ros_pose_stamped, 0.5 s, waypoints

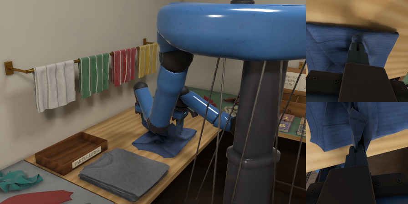R 441 -11 124, 18 -9 -98, 57 -80 18, 4. L 628 115 123, 28 -22 -93, 54 -77 35, 4. Base. Camera -805 675 769, 87 -37 -33, -38 -92 2
right_pose: {position: {x: 0.4405, y: -0.0110, z: 0.1236}, orientation: {x: 0.947, y: 0.306, z: 0.073, w: 0.071}}
right_gripper: {position: 0.0044}
left_pose: {position: {x: 0.6275, y: 0.1153, z: 0.1232}, orientation: {x: 0.934, y: 0.305, z: 0.101, w: 0.153}}
left_gripper: {position: 0.0035}
base: {forward: 0.0000, left: 0.0000, turn_left: 0.000}

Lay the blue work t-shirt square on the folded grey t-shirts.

right_pose: {position: {x: 0.4070, y: 0.0405, z: 0.0708}, orientation: {x: 0.947, y: 0.299, z: 0.045, w: 0.107}}
right_gripper: {position: 0.0059}
left_pose: {position: {x: 0.5893, y: 0.1707, z: 0.0701}, orientation: {x: 0.914, y: 0.299, z: 0.121, w: 0.244}}
left_gripper: {position: 0.0000}
base: {forward: -0.0001, left: -0.0001, turn_left: 0.000}
